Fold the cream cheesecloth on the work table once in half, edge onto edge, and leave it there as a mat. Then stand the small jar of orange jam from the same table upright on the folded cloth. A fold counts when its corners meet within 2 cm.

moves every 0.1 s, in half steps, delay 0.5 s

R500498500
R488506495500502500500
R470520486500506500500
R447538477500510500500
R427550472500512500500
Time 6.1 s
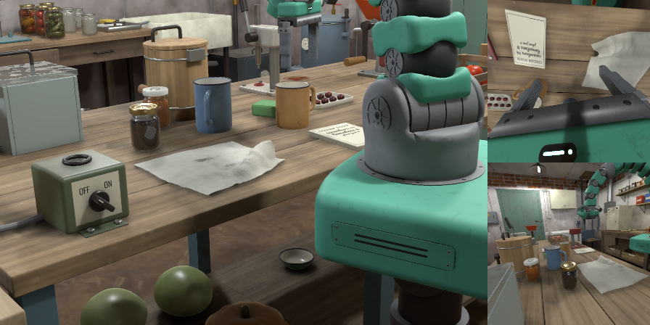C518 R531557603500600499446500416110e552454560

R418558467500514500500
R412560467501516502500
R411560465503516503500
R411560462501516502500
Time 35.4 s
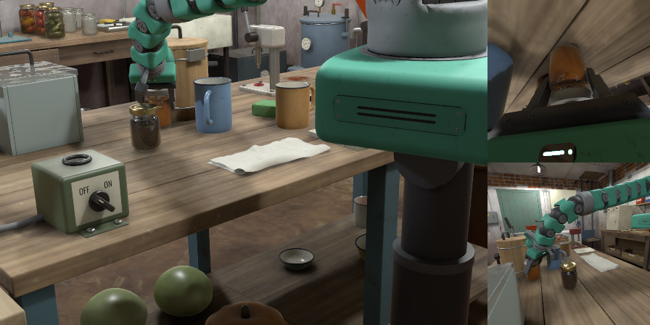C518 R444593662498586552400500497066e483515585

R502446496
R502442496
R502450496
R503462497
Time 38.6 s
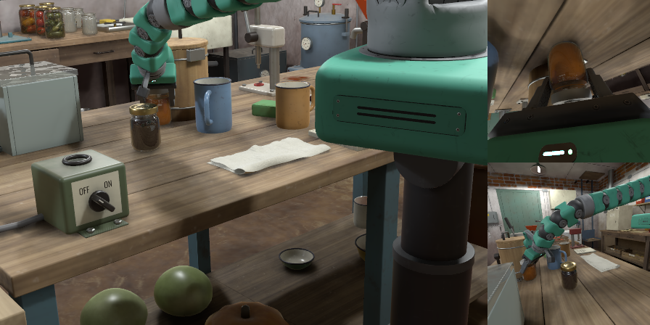C518 R443592668497579561400500495066e482518585

R501476489
R502456483
R500444482
R503446482
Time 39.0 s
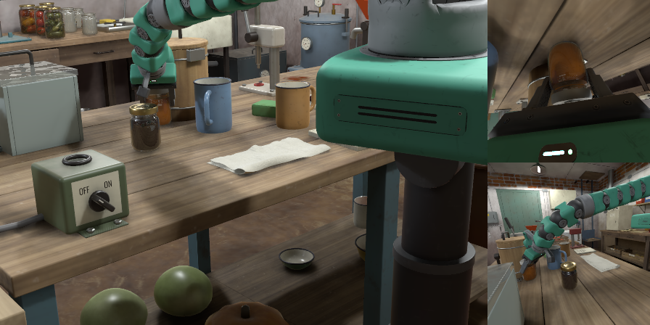C518 R443592668497579561400500494066e481518584

R503454487
R502474490
hold
hold
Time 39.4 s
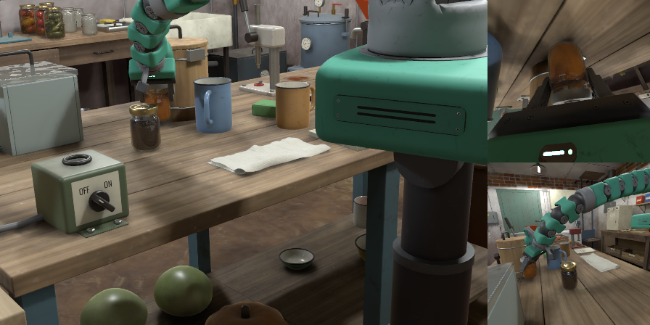C518 R443586666497579561400500494066e479506582

hold
hold
R502492499
R502490499
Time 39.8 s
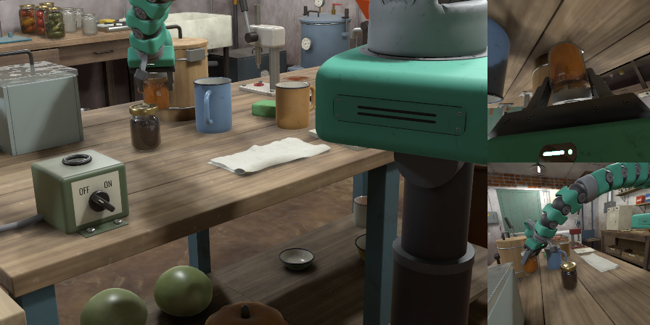C518 R444581664497579561400500495066e478500582

R502490499
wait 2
R508474488
R515454474
R521432459501500502500
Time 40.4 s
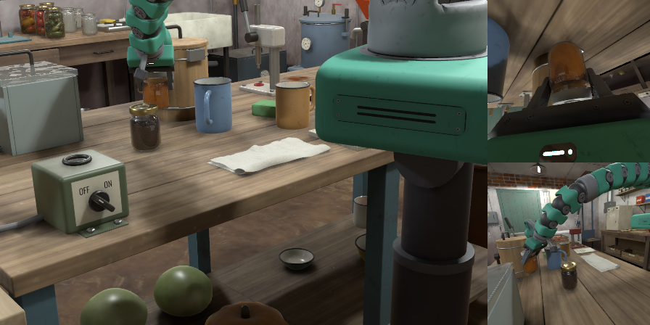C518 R443580664497579561400501495066e478499581

R528424453
R533428436500504500500
R538438421500508500500
R541462409500510500500
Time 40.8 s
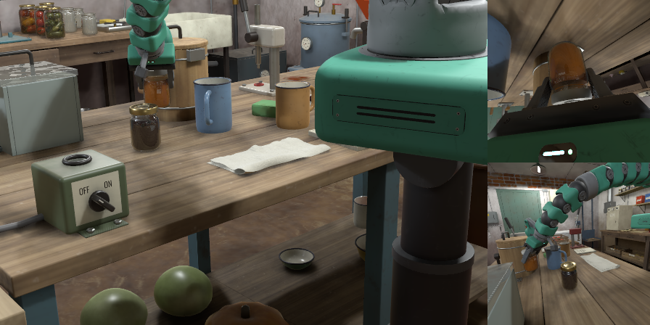C518 R444578663497579561400500494066e478497581

R546484402499512498500
R550500398497514500500e493460438
R552502400497514500500e487468428
R565518388497516500500e478480411
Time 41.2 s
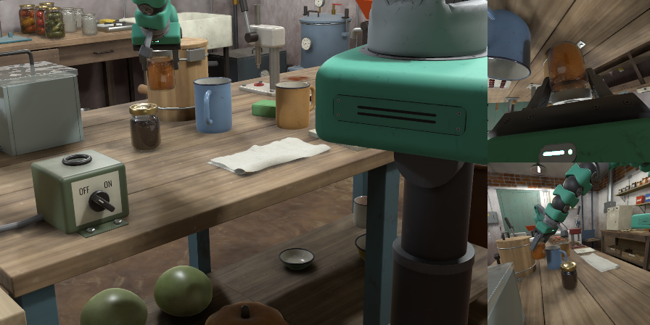C518 R450564651497578562400499496066e480476575

R579526376498516501500e468480402
R595530389498516504500e447490377
R628538404497520503500e448502369
R679552400497528500500e470528361
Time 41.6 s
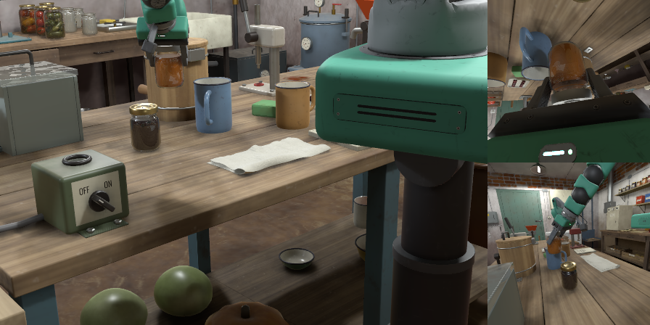C518 R459560632503578562400500505066e484462564

R733578402500536497500e486564358
R769586413502544493500e501590358
R791594418504548492500e512616362
R796584430505550491500e523628369
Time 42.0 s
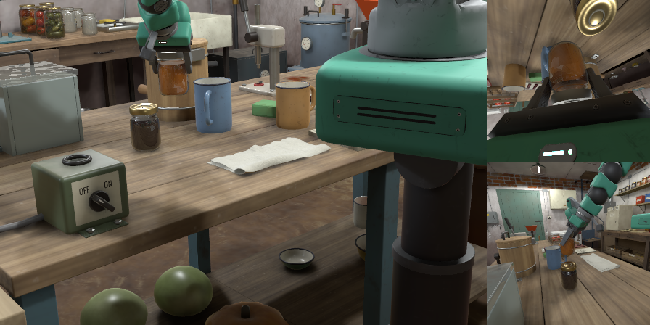C518 R459560618504579561400498509066e482457555

R785576442506548492500
R744570455508542494500
R683564470509532495500
R612552482
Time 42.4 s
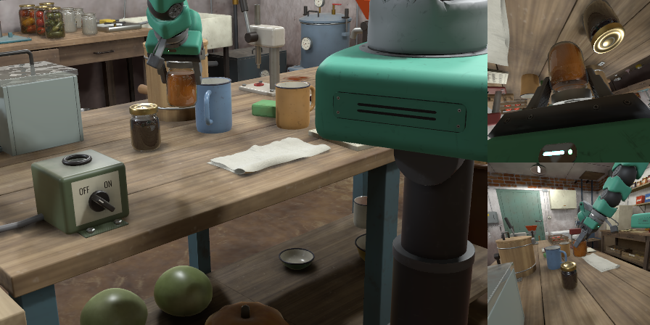C518 R473568604507581558401497517066e478461540

R545532488
R505518493
R503514495
R506510495
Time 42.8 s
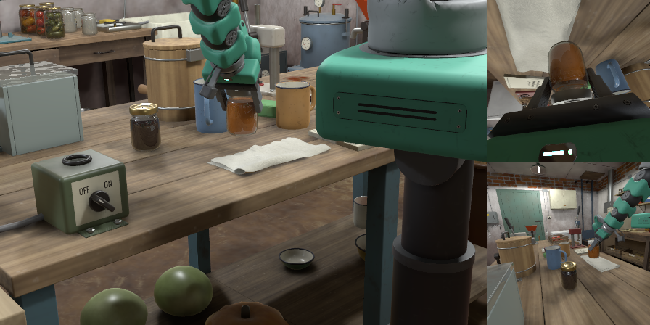C518 R509582595521579557407499536066e481482522

R505502496501498502500e499510498
Re498500504
hold
hold
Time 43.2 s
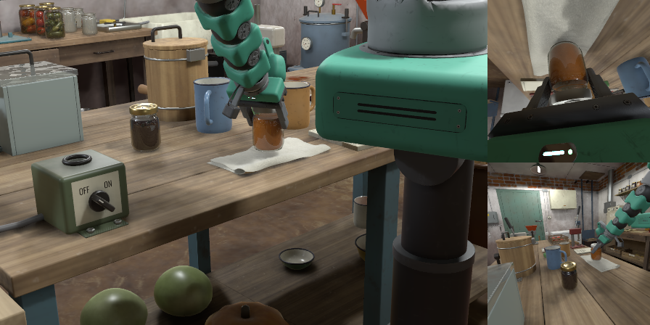C518 R514587594525579557408500540066e482488521

hold
R502498499
R502502499
R502504499
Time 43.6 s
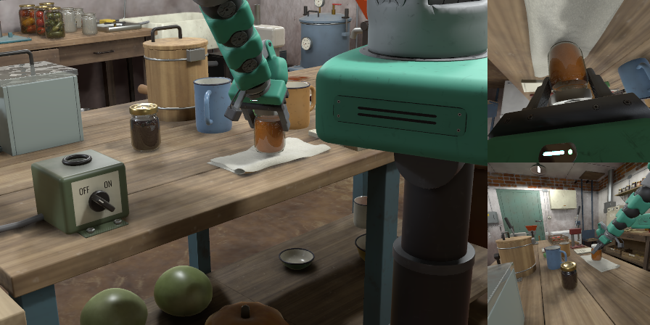C518 R515588593524579557408499540066e482490521

R500506500
R500506500
R502506499
R502496499
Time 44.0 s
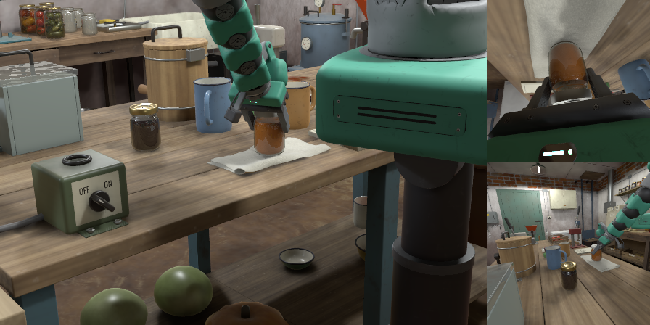C518 R515589593524579557408500539066e482491521

R500496500499498498500
hold
R502496499500500500500
hold
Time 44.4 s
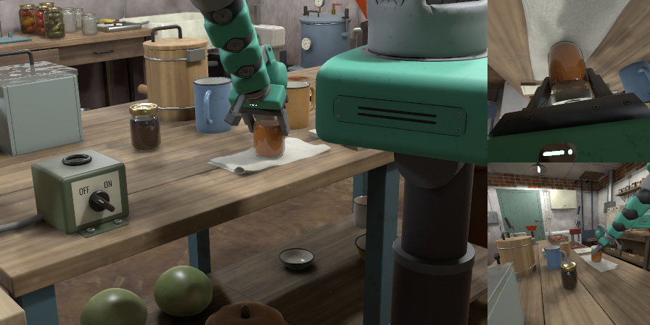C518 R515591593524579557408499539066e483491522

hold
R502498499500500500534
hold
hold
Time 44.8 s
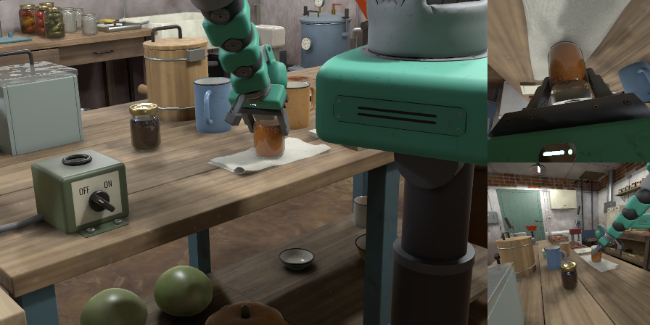C518 R515591593524579557408500539066e482491522

hold
R500494497
R497476490
R492456481
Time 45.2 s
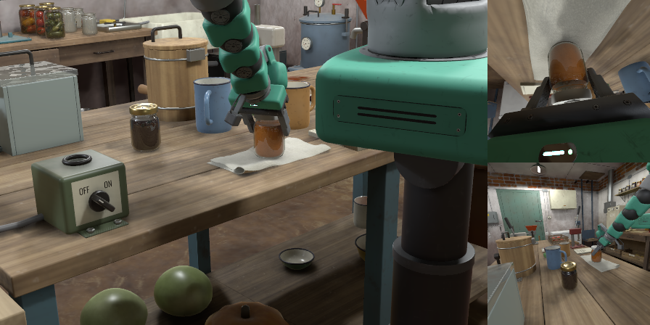C518 R515591593524579557408500539084e482491522

R487436469
R485422466500502500500
R490416469491502502500
R491418474481502508500
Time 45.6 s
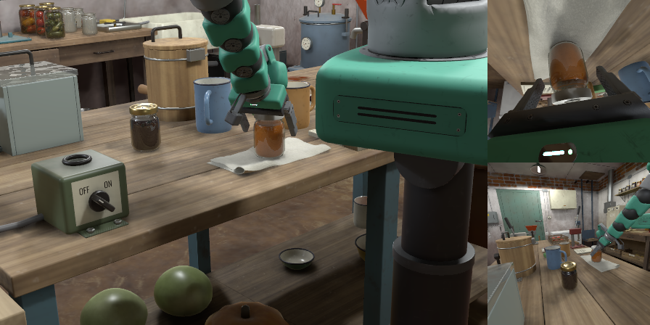C518 R515590593524579557408500539100e482491522

R490416479473500512500
R492416481471500512500
R497432487475500508500
R496452493482500507500e555428540
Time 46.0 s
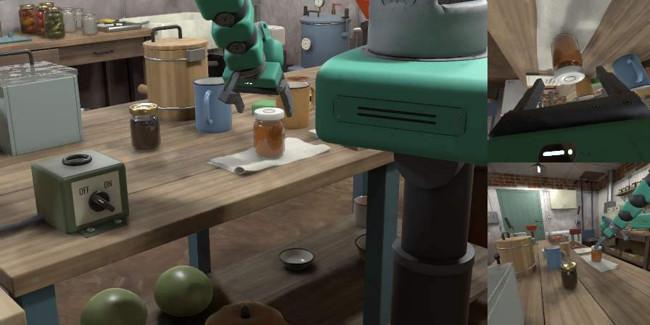C518 R512574586523580555408500539100e480473517

R499474498490500503500
hold
hold
hold
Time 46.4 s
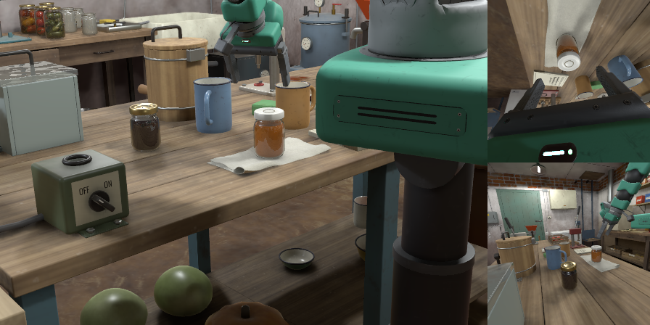C518 R510559581516591539408500539100e494444531

hold
hold
hold
R502500499
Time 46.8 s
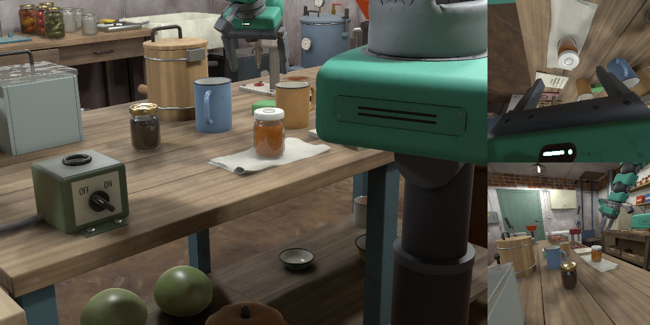C518 R510556581515593534408500539100e498439533

hold
hold
R500498500
hold
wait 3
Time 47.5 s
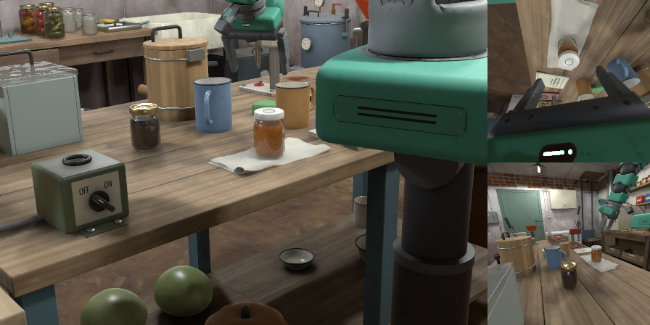C518 R510556581515593534408500539100e497440533

hold
hold
hold
hold
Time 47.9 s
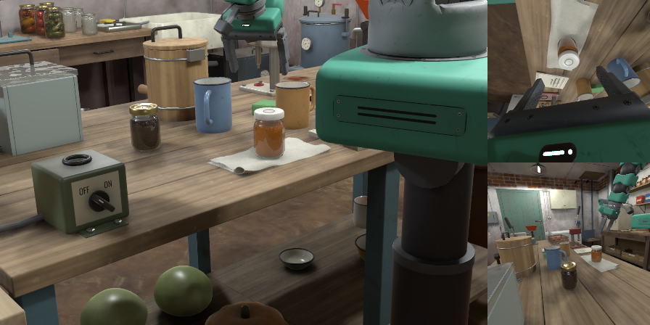C518 R510556581515593534408500539100e497440533

hold
hold
hold
hold
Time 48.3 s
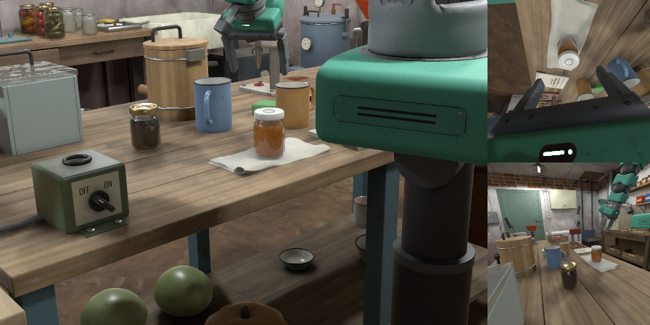C518 R510556581515593534408500539100e497440533

done
